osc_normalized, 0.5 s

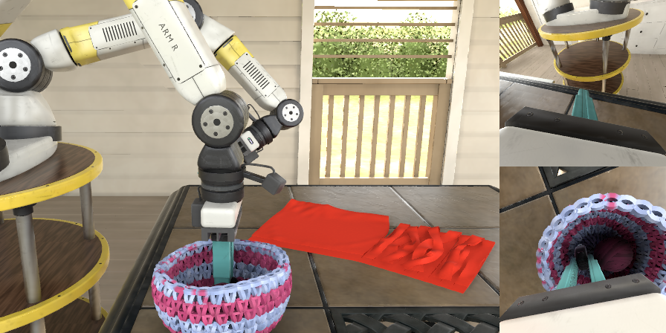R 578 -304 55, 0 1 -100, -9 -100 -1, 24. L 510 139 112, -79 -35 -51, -20 93 -32, 0. Camera 613 -958 412, 1 97 -25, 100 -1 0

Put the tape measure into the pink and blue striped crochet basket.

[-0.001, 0.004, -0.001, 0.000, 0.000, 0.000, 0.29, 0.000, -0.001, 0.000, 0.000, 0.000, 0.000, 0.99]
